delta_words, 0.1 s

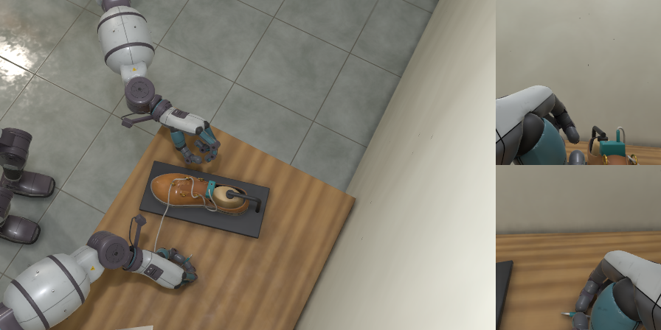R -87 1614 306, 39 86 33, 68 -3 -73, 0, tips 25 45 133, 28 68 136, 9 54 92. L -37 1500 557, 43 57 -70, -80 59 -1, 3, tips 24 -41 133, 27 -75 135, 8 -55 93. Base. Camera 1613, 5 94 34, 100 -5 0

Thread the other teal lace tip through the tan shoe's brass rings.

R down 2 near 1 tipaway 0t499504500i500498500m500500500 L right 0t500500500i500500500m500500500 B500500500
